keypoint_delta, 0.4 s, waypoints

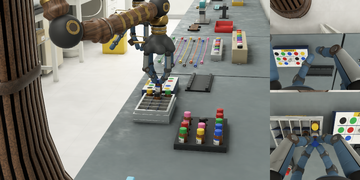R 84 507 1699, -1 100 -1, 84 1 54, 17, tips 0 -19 178, 19 0 178, 0 18 178, -17 0 178. L 13 452 2036, 1 100 0, -53 0 85, 12, tips 0 16 179, 146 0 158, 0 -16 179, -146 0 158. Camera 625, -1 31 95, 100 2 0

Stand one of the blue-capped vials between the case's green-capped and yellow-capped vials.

R500505500512501508488501492t500511495i484500491m500484491r516500491 L500500500497500504502500496t500500500i500500500m500500500r500500500
